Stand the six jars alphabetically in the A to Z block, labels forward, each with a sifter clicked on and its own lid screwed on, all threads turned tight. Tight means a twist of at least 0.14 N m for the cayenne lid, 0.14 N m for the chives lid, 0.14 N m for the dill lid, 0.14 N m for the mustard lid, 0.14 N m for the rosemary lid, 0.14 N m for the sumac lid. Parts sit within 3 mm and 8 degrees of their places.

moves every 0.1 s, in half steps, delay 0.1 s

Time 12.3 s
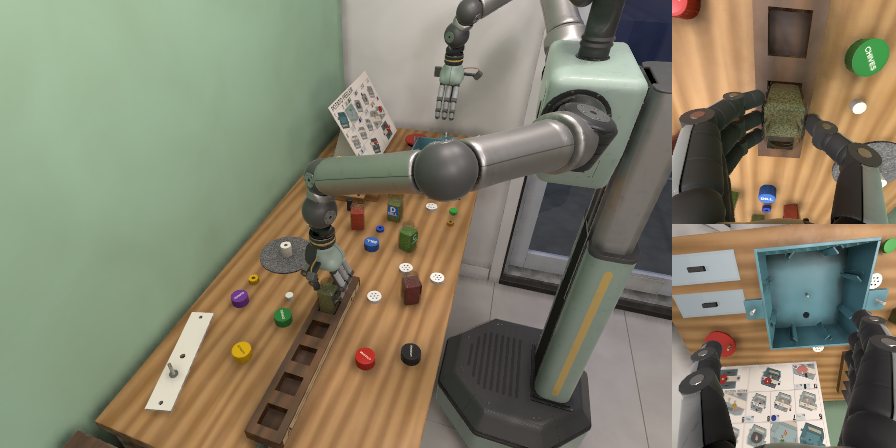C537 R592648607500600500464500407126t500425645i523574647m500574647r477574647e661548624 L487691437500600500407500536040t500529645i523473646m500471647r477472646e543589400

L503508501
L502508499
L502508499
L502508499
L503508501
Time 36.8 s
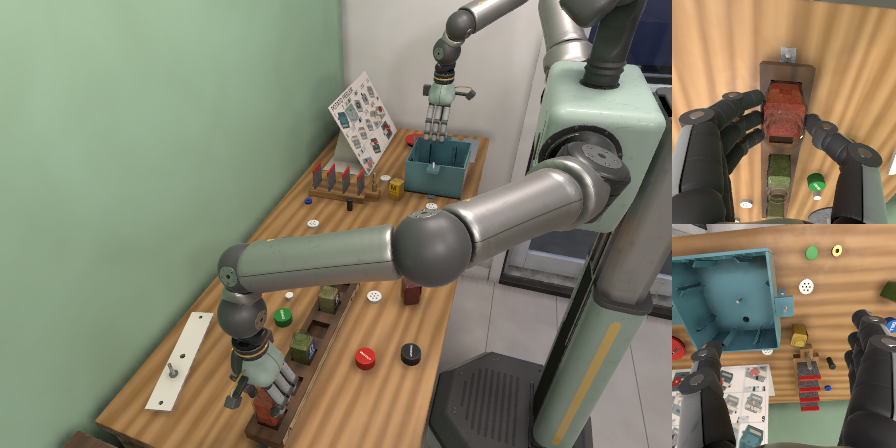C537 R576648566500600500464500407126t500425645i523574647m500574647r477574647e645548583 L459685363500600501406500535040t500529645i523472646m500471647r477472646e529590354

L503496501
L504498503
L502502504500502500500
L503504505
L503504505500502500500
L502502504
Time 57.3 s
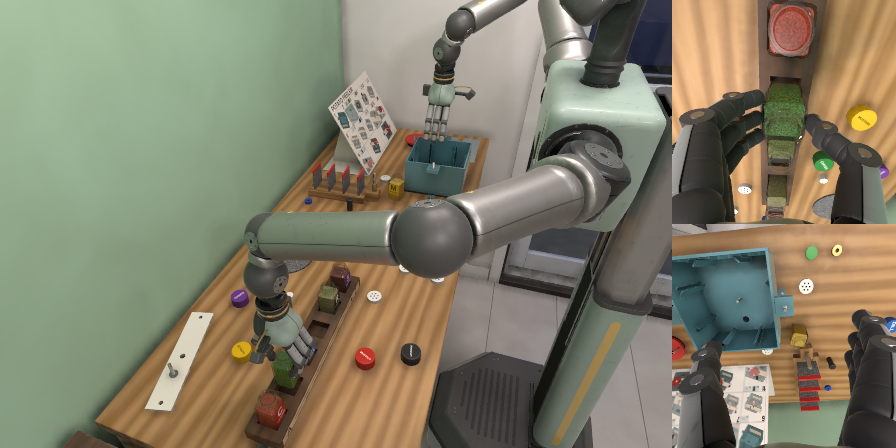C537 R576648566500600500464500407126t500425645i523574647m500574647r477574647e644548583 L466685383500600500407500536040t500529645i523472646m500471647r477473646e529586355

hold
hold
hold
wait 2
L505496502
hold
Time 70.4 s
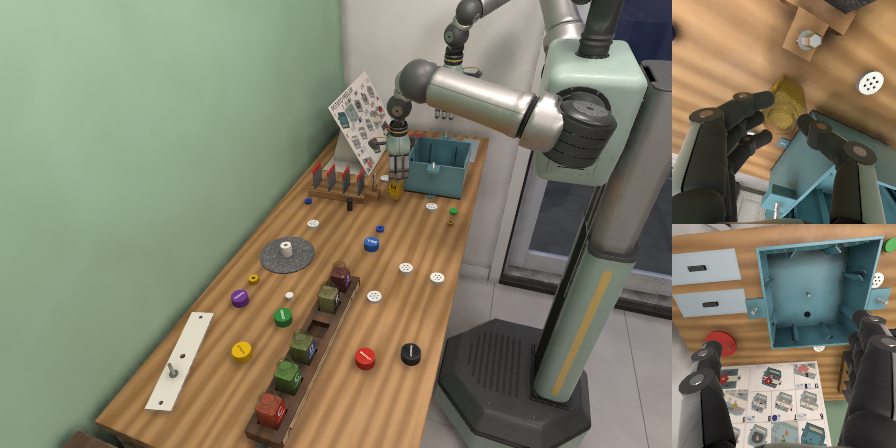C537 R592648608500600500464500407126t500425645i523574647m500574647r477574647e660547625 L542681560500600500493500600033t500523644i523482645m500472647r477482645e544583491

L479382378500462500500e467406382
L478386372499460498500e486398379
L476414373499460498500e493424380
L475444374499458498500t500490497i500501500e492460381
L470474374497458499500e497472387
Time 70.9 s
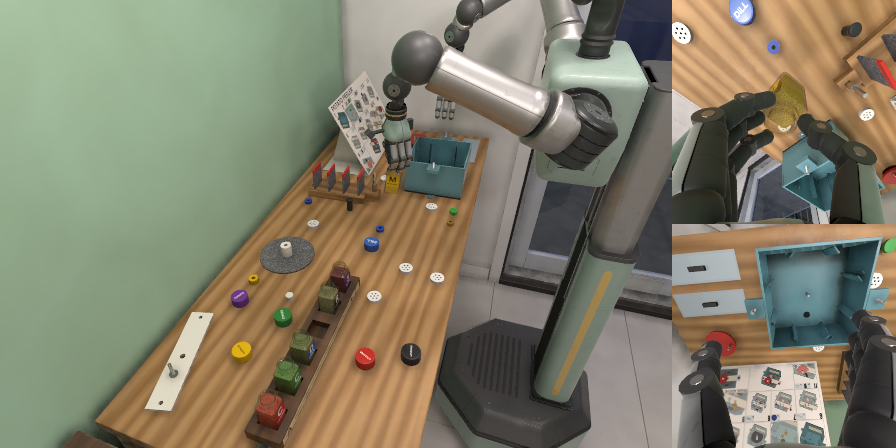C537 R592648607500600500464500407126t500425645i523574647m500574647r477574647e660548625 L536656527499600501457499590033t500523644i523483645m500473647r477483645e539562456

L467490376497458499500e504480393
L465496377499458498500e506496392
L462498376500458500500e508508391
L459498379498460501500e511514398
L456498381498460501500e517518404
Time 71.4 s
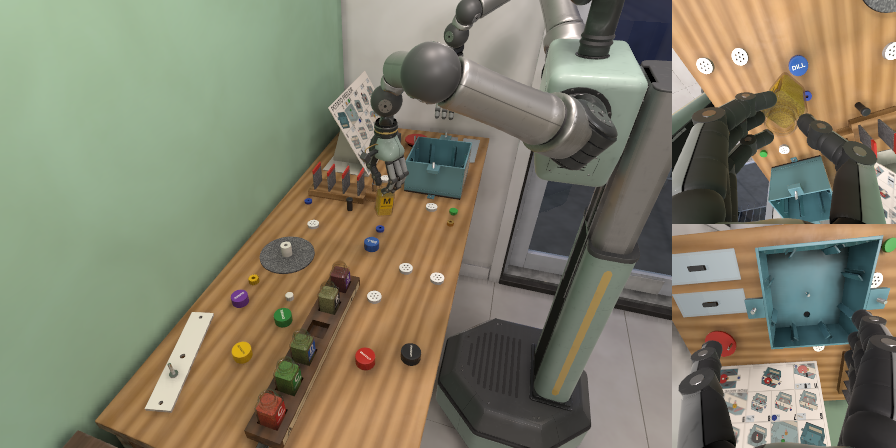C537 R592648607500600500464500407126t500425645i523574647m500574647r477574647e660548625 L525656494500600501425499566033t500523644i523484645m500473647r477483645e541561425

L451498386500460500500e522518410
L448498387500460500500e525520420
L443498387498460501500e525522429
L442496388498458501500e524520441
L439496392498460501500
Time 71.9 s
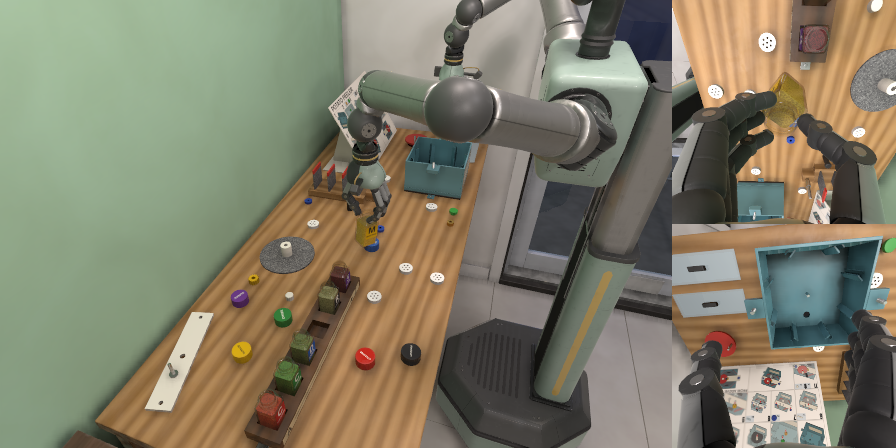C537 R592648607500600500464500407126t500425645i523574647m500574647r477574647e660548625 L509656462500600501405500533033t500523644i523484645m500473647r477483645e548567402

L435498394498460501500
L434498396498460501500
L433496397498460501500
L431498398498460501500e499506498
L430504401498462501500t500490498m500516496r500502499e491506509
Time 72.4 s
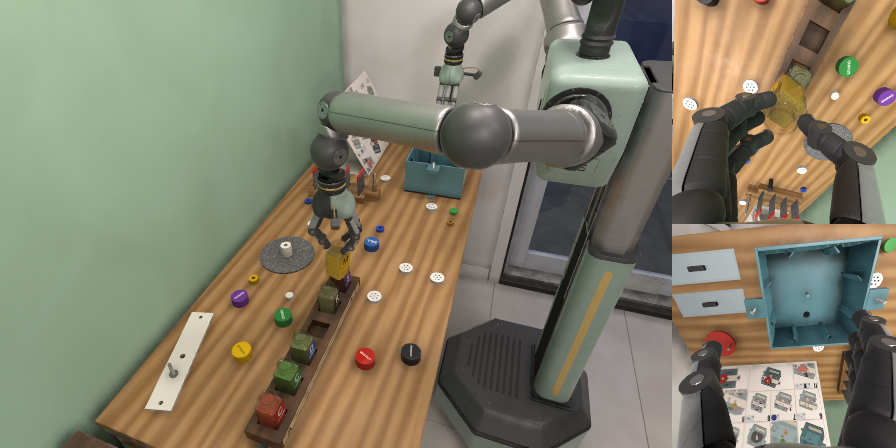C537 R592648607500600500464500407126t500425645i523574647m500574647r477574647e660548625 L490656433501600501400501495033t500523644i523484645m500473647r477483645e551571394

L439524419499466503500e484516513
L457552441499476503500e479530513
L477580467498486501500
L492594488
L500578500
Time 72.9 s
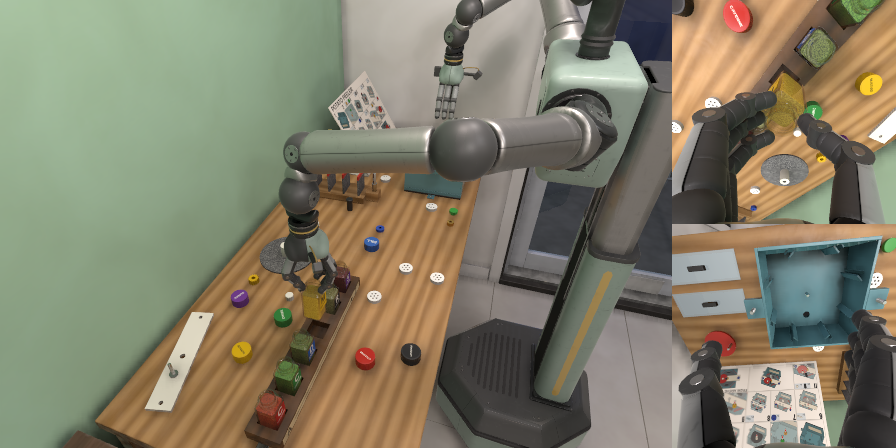C537 R592648607500600500464500407126t500425645i523574647m500574647r477574647e660548625 L479673419501600500403501475033t500523645i523484645m500473647r477484644e546580397

L504548503
L504520503501500502500
hold
hold
hold
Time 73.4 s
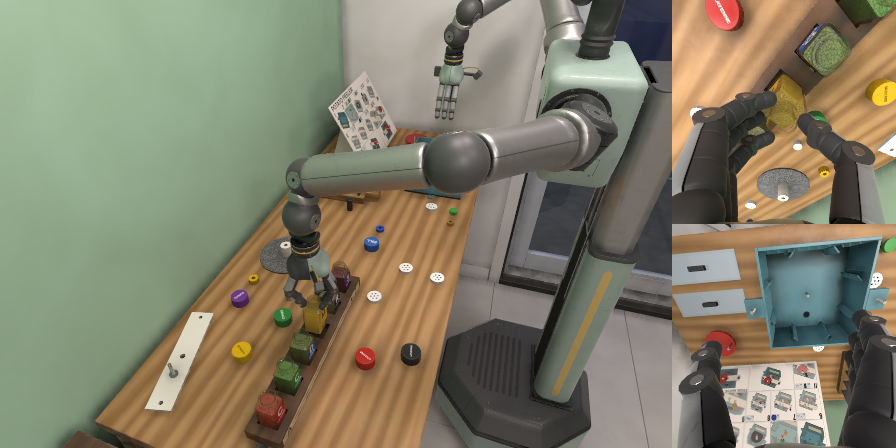C537 R592648607500600500464500407126t500425645i523574647m500574647r477574647e660548625 L479680419500600500403500475033t500523645i523484645m500473647r477484644e546583396

hold
hold
L504496503
L504496504
hold
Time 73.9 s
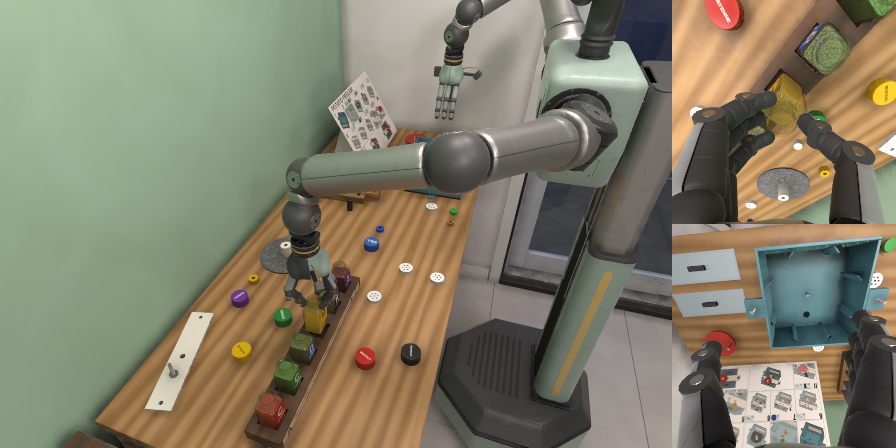C537 R592648607500600500464500407126t500425645i523574647m500574647r477574647e660548625 L479680419500600500403500475033t500523645i523484645m500473647r477484644e546583396

hold
hold
L504500498502500499500
L504504498504500498500
L504506498505502497500
L504508498505502497500e493520504
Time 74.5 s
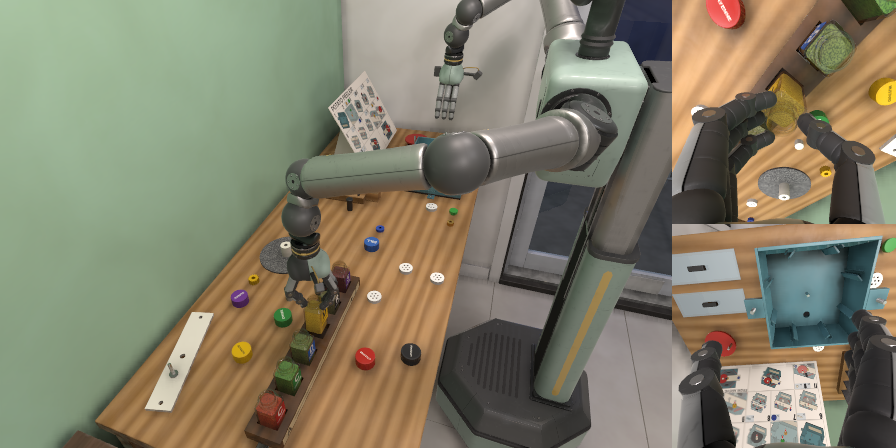C537 R592648607500600500464500407126t500425645i523574647m500574647r477574647e660548625 L480681419501600502403502475033t500523645i523484645m500473647r477484644e546584396

L504508498505500497500
L504508498
L503508501
L503508501
L503506501
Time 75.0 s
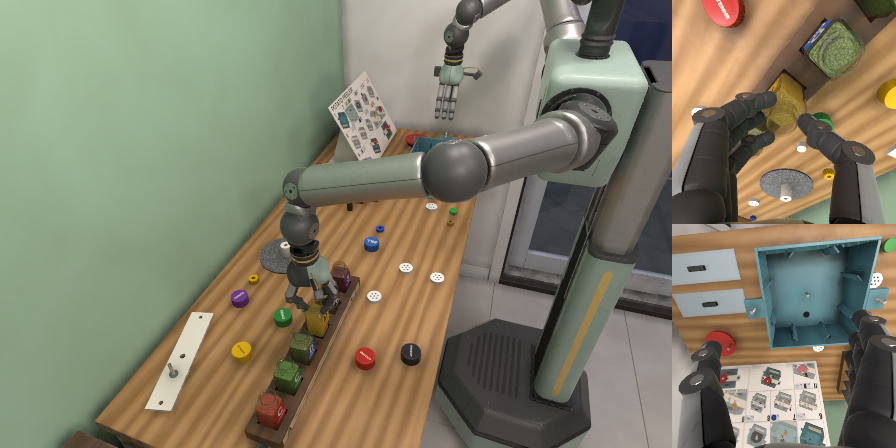C537 R592648607500600500464500407126t500425645i523574647m500574647r477574647e660548625 L480684419503600505403504476033t500523645i523484645m500473647r477484644e545587396

L503506501
L503508501t500489497i500501500m500517495r500502500
L502508499
L502506499
L503506501
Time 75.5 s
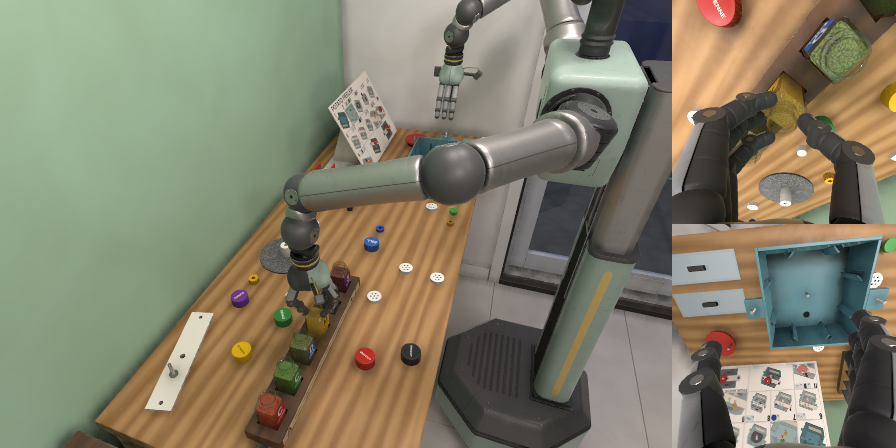C537 R592648607500600500464500407126t500425645i523574647m500574647r477574647e660548625 L480687419503600505403504476032t500523645i523485645m500473647r477485645e545588397

L503508501
L503496501
hold
L503498501
hold
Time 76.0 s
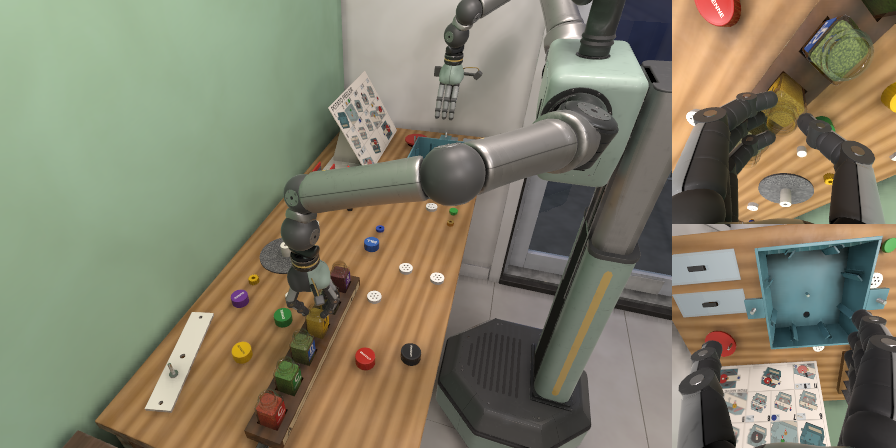C537 R592648607500600500464500407126t500425645i523574647m500574647r477574647e660548625 L480687419503600505403504476032t500523645i523485645m500473647r477485645e544589397

hold
hold
Li500501500r500501500
L503500501t500495499m500508498
Lt500501500i500499500m500500501r500499500
L503500501m500499500
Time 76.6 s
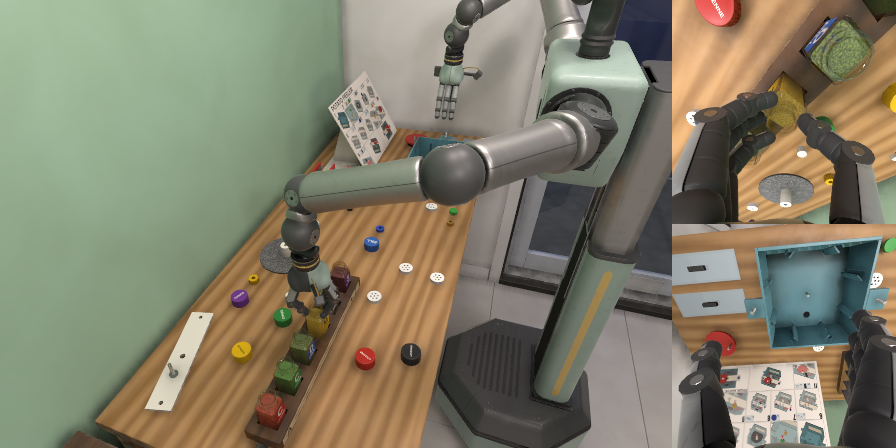C537 R592648607500600500464500407126t500425645i523574647m500574647r477574647e660548625 L480687419503600505403504476033t500523645i523485645m500473647r477485645e545589396

Lt500501500i500498500
L503498501t500501500i500498500m500500499r500498500
L503494501t500502499i500497500m500499499r500497500
L503480501t500506500i500493501m500495500r500492501
L503464501t500509499i500488501m500493499r500487501
L513448507500496500500t500510500i500485502m500491500r500485502
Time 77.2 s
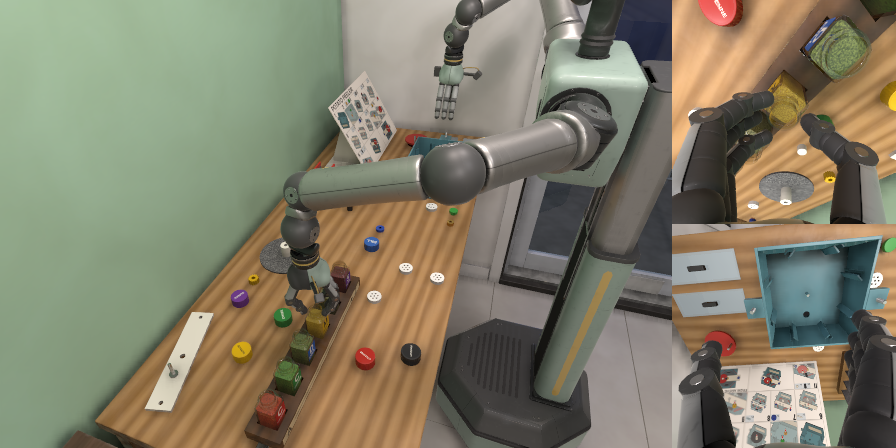C537 R592648607500600500464500407126t500425645i523574647m500574647r477574647e660548625 L480684419503600505403504476044t500529645i523478645m500467647r477478645e545587396

L525440519498492501500t500510500i500486501m500492499r500486501
L549458540498482501500i500490501m500495500
L574482559498470501500m500499500r500494500
L591498573496464500500m500501500
L596508579496462500500m500502500e512500485
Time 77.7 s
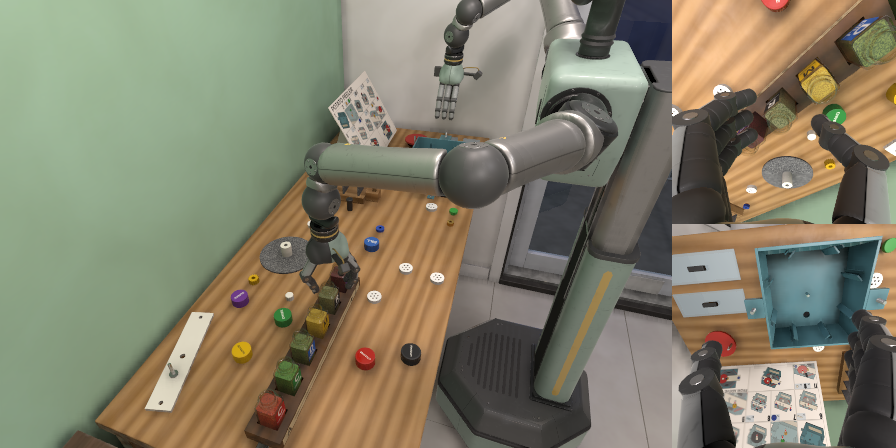C537 R592648607500600500464500407126t500425645i523574647m500574647r477574647e660548625 L495675432501600503410502456060t500538645i523464647m500461647r477464646e551586388

L596534579497460499500i500499500m500502500
L592562577497462499500
L573590560497470499500
L550602542498480501500
L526580520500490500500
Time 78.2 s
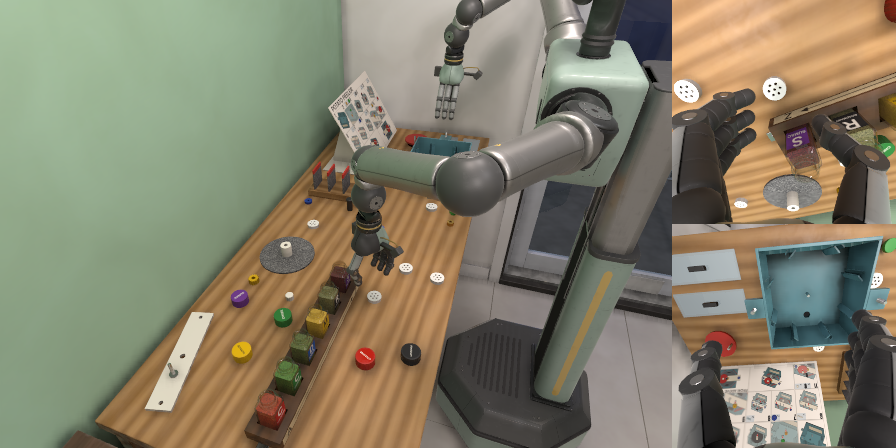C537 R592648607500600500464500407126t500425645i523574647m500574647r477574647e660548625 L514691448500600500426500433058t500538645i523463647m500462647r477463646e549589390

L512550505e488514515
L504522498
hold
L502498499
hold
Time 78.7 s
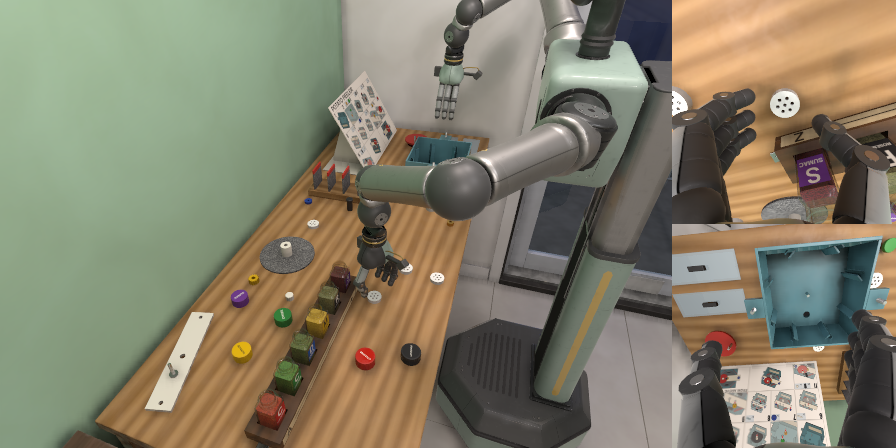C537 R592648607500600500464500407126t500425645i523574647m500574647r477574647e660548625 L516701450500600500428500431058t500538645i523463647m500462647r477463646e546593393

hold
hold
hold
L501498497
hold
hold
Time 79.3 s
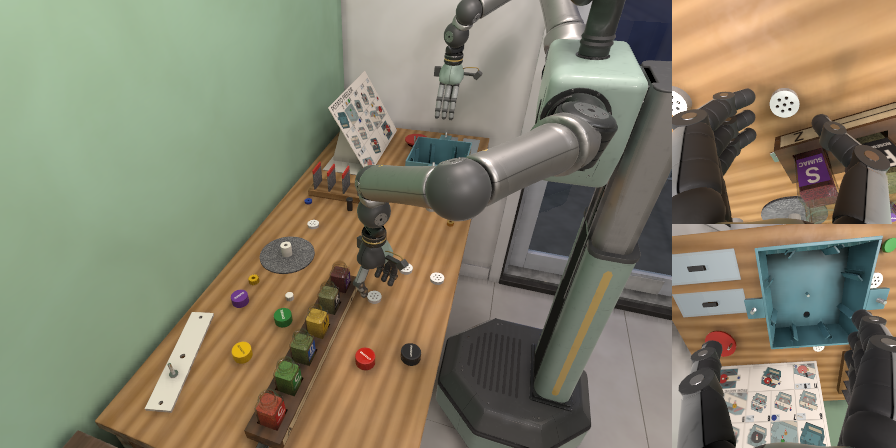C537 R592648607500600500464500407126t500425645i523574647m500574647r477574647e660548625 L516701450500600500428500431058t500538645i523463647m500462647r477463646e547593393

hold
L503516501t500496500i500504500m500504500r500503500e496516504
L503534501t500497500i500501500m500501500r500501500e494528505
L502542499t500493499i500504499m500503499r500503500e492528506
L499536498t500498500i500502500m500502500
L502522499t500496500i500502500m500503500
